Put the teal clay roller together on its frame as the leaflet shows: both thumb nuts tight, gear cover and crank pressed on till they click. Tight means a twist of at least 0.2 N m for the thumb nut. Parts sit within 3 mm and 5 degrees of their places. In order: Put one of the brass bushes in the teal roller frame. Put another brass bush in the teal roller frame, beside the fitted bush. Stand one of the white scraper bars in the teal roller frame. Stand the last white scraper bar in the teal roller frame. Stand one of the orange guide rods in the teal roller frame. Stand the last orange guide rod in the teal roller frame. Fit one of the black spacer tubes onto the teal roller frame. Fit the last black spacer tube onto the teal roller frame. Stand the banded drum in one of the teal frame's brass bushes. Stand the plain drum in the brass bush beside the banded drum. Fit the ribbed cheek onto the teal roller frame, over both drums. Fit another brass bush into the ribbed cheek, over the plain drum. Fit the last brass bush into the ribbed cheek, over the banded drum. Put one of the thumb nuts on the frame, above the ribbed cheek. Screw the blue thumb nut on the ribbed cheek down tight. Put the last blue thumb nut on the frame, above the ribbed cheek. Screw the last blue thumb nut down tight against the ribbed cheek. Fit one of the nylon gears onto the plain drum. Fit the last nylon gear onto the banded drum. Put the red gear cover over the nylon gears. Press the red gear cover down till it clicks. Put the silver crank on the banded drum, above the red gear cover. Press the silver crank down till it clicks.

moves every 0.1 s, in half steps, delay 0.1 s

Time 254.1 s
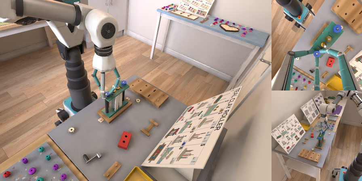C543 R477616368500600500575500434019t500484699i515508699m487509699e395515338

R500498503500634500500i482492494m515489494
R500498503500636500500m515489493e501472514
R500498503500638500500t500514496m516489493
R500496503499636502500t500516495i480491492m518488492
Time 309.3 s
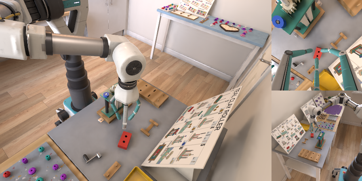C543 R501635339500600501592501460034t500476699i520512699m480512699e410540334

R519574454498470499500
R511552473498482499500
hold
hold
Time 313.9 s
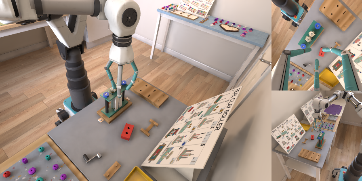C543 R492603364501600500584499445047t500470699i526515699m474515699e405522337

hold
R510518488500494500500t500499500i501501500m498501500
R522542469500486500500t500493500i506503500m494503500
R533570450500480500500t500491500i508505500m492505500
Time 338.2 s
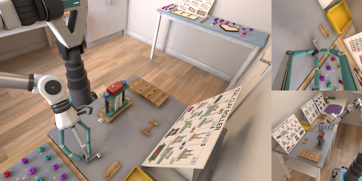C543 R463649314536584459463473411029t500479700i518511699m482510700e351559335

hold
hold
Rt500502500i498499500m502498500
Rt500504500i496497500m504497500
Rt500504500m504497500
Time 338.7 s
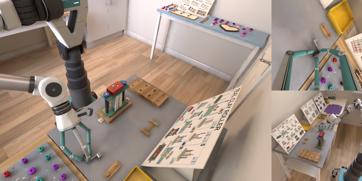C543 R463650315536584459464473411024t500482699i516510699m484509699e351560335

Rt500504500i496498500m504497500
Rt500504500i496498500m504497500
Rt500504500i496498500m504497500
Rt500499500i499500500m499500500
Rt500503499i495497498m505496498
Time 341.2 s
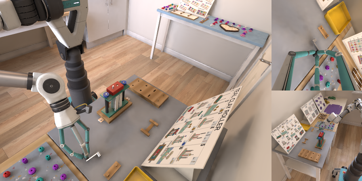C543 R463643315536584459464473411009t500487699i507504697m489507699e349558336

R515414533516500521500
R522410546523498529500t500506498i497498499m506492497e559444481
R526416554528496533500t500507498i495497498m507492497e573434480
R525424559529496534500t500508498i494497498
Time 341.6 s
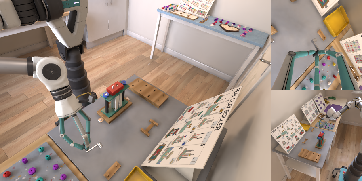C543 R465630320526591468467478408010t500486699i507504698m489507699e357549333

R523430560531496535500i497498499m508490496
R525434559531496535500
R525436559531496535500
R525440559532496534500t500508497i499499499
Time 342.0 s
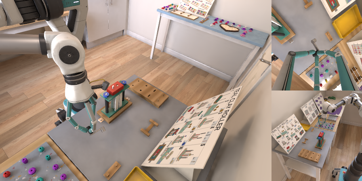C543 R468619331508599485473488405009t500487699i505503697m489506699e373539331

R525442559532496534500t500507498i501500500m507491497
R525446559532496534500t500506498i502500501m506492497e596458509
R525448559532496534500t500505498i502500501m505493497
R526450557533496532500t500506498
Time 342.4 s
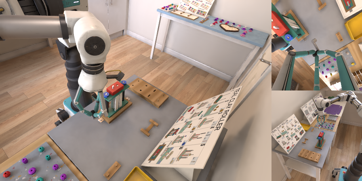C543 R471608343485599506476503403010t500487699i507504698m489507699e390532332

R526454557533496532500i498499499m506493497
R525458559532496531500t500505499i499500500m506495498
R525460559532496531500t500504499i502501500m504495498
R525464559532496531500t500505499i501501500m505494498
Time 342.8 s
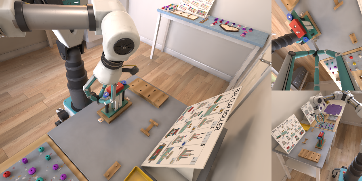C543 R474601353467591524477517404010t500487699i507504698m489507699e406529335

R523468557532496531500t500506498i498499499m506493497
R523480555532496531500t500504499i499500500m504495498
R519490549528498526500
R514508537520498519500i502501501m504494498
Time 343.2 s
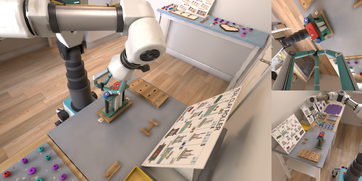C543 R477596363451578540475531408011t500487699i507504698m489507699e421532339

R507518523512500510500
R503518513506500505500i499500500m504495498
hold
R499502504
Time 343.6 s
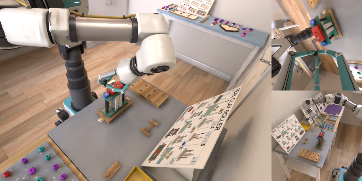C543 R478598366448573544473535410011t500487699i508505698m489507699e425535340

Ri501500500
hold
Rt500505498i498499499m506494498
R499500502502500501500t500504498i499499499m504495498
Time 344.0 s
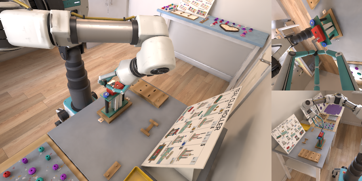C543 R478599366447573544473535410011t500487699i509505698m489507699e425535340

R500502503503500503500i499500500
R502506501506500505500t500504499i501500501m504494498e516498508
R502506501508500506500t500505499i499500500m505493498e523492513
R502506501508500506500t500504499m505494498e523490513
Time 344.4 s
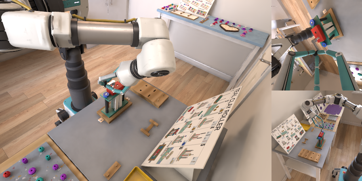C543 R478599366446570546472537411011t500487699i508505698m489507699e427534341

R502506501506500505500m504495498e521494512
R502504501505500504500i501500500e519494508
Ri500499500m505494498
Rt500505498i497498499m506493497
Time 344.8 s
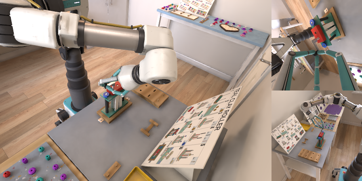C543 R478600366444567548471539413011t500487699i508505698m489507699e430533343

Rt500504499i499500500m504495498
Ri501501500
Ri500501500m505494498
Rt500505498i499499499m506493497
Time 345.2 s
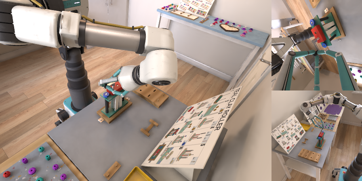C543 R478600366444567549471539413011t500487699i508505698m489507699e430533343

Rt500504499i499500500m504495498
hold
R499500504i500500501m504494498
Rm504495498
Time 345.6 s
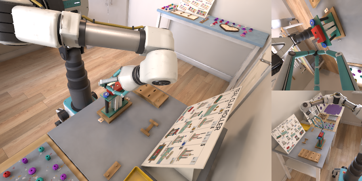C543 R478601366444567549471539413011t500487699i508505698m489507699e430533343

hold
hold
R497496503t500505498i499499499m505493498
R496496505497500497500i498499499m506493498
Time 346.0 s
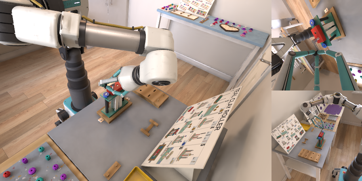C543 R478601366444567549471539413011t500487699i508504698m489507699e430533343

R496496505497498495500
R498496506497498495500m506493497
R500498503
R500500503
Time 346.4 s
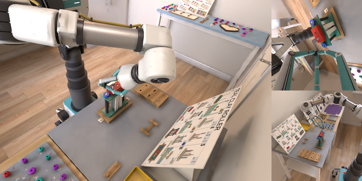C543 R478601367445569547473538412010t500487699i507504698m489507699e428532343

R500502503498500499500
R499504504
R497504503
R499506502
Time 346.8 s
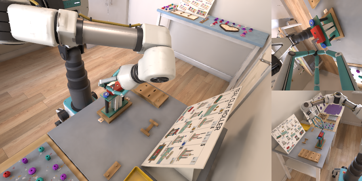C543 R478602366445570547473538412010t500487699i507504698m489507699e428532342

R500504503
hold
hold
hold
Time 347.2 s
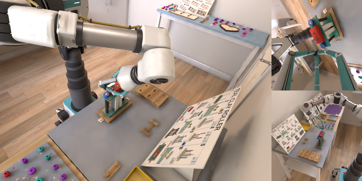C543 R478603366446570547473538412010t500487699i507504698m489507699e428533342

hold
R499500504
R499502504499498502500
R499504504497496500500
R500504503497494500500
R500502503
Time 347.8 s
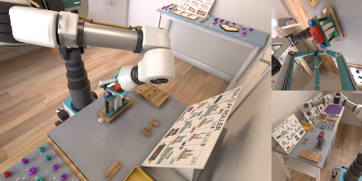C543 R478603367445570545474537411010t500487699i507504698m489507699e429533343

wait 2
Rt500504499i499500500m504495498
Rt500501500i499500500m502498500
Rt500499500i501500500m499500500
Rt500499500i502501500m499500500
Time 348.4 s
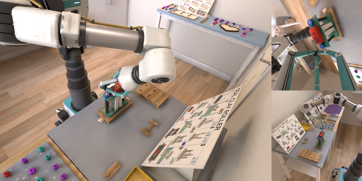C543 R478604366444570544476537410012t500486699i507504698m488508700e429533343

Rt500498500m499501500
Rt500498500i503502500m498501500
Rt500494500i507504501m495503500
Ri508504501
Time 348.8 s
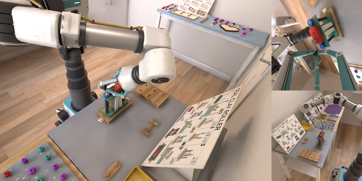C543 R478604366444570544476537410017t500483699i510506698m486509700e429533343

Ri506504501
hold
Rt500500501i502501501
hold
hold
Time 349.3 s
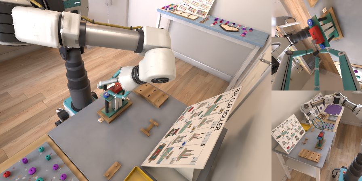C543 R478604366444570544476537410029t500479700i518510700m482511700e429533343

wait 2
R499488504500498497500
R499480504501496496500
R499476504503492490500
R499480504503490487500
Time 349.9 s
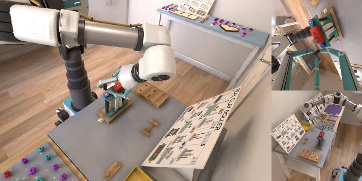C543 R478601366445572543480539410029t500479700i518510700m482511700e428532343

R499484504504486485500
R499484504504486485500
R499486504504486485500
R497486503503486484500
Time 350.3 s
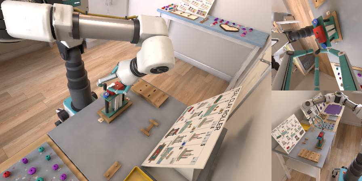C543 R478599366448575541489542410029t500479700i518510700m482511700e425530341

R497486503503484484500
R496484505503484484500
R499486504504486485500
R499488504503488487500
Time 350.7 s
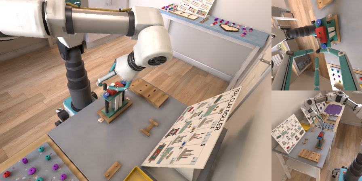C543 R478597366452579538503544410029t500479700i518510700m482511700e422529340

R499492504502492491500
R499494504
hold
hold
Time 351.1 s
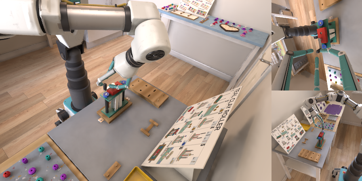C543 R478597366453581537506544411029t500479700i518510700m482511700e420529340

hold
R501496506501494493500t500506500i495497500m505497500
R501496508502486488500
R501496511502480481500t500506500i495497500m505497500e484496495
R501496514502476478500t500506500i495497500m505497500
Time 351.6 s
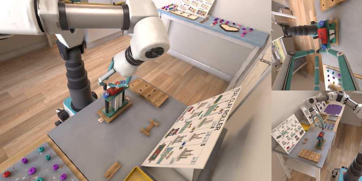C543 R479597367457584534517545412016t500486700i513507700m487508700e419529339

R501496514503474477500t500506500i495497500m505497500
R500496516503472477500t500506500i495497500m505497500
R501496514503470477500t500506500i495497500m505497500
R503496515502470476500t500506500i495497500m505497500
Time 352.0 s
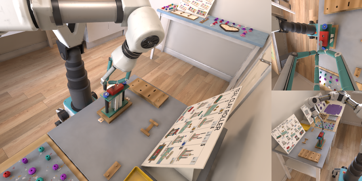C543 R479597368463588529535543417002t500493700i507504700m493504700e415528338

R502496517500470477500i495497500m505497500
R502496517500470477500t500506498i493496497m507495497
R501496514499470479500t500507498i493496497m507495497
R501496514499470479500
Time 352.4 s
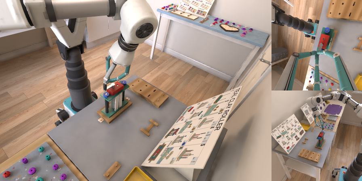C543 R480597370470592523555537425000t500495700i505503700m495503700e412529337

R501496514498470480500t500507497i493496497m507495497
R501498514498468480500t500506497m506496497
R501498514498468480500m507495497e481500495
R503498515495468481500t500506498
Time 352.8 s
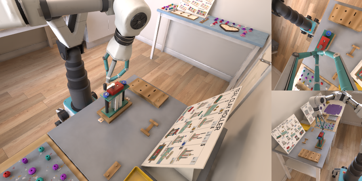C543 R481597372478596517572528437000t500496700i505503700m495504700e409529336

R502496517495468481500
R502496517494468482500
R500496516495468483500
R501498514495468483500
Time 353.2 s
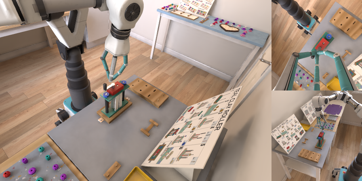C543 R482597374486598511586518451000t500495700i505503700m495504700e406529335

R501498514493468484500m507496497
R501498514493468484500
R500496516491466485500t500506498
R501498514491468485500i493496497
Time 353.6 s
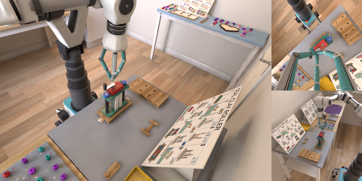C543 R483597375494600505595507469000t500496700i505503700m495504700e404530335

R501508514492472488500
R501522511495478491500
R501534508497486495500
R501542506t500505498e492518494
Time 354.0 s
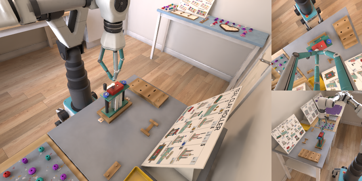C543 R483600376499600500598501483000t500496700i505503700m495504700e403532334

R499536504
R500528503
R500522503i494497497
R500520503m506496497
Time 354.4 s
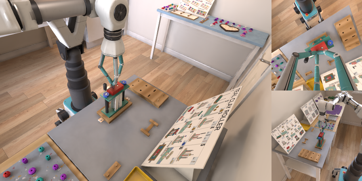C543 R484606376500600500599500483000t500496700i505503700m495504700e403534333

R497526503t500510496i488494495m511493495
R499530502t500519491i476486488m524486488
R499530502t500528486i465480480m535479480
Rt500528487
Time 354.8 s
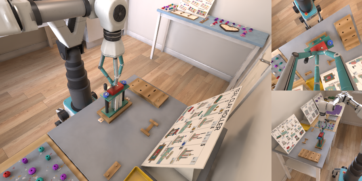C543 R484606376501600500599499483000t500497698i504503698m496503698e403534333

R496516502i466480481
R496506502
R497496503
R497486503
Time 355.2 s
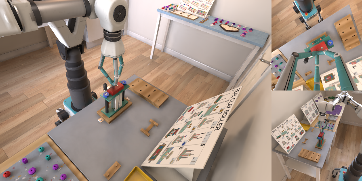C543 R483606376500600500599500483000t500497698i504503698m497503698e403534333

R499484504
hold
Rt500527488
hold
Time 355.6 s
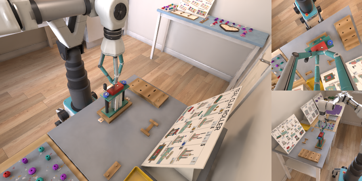C543 R483604376500600500599500483000t500498698i504503699m497504699e403534333

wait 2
Rt500523490i470482484m529481484
Rt500515494i479488491m519487491
R500498500t500507498i490494496m509493496
Rt500503499i495497498m505496498
Rm505497498
Ri494498498
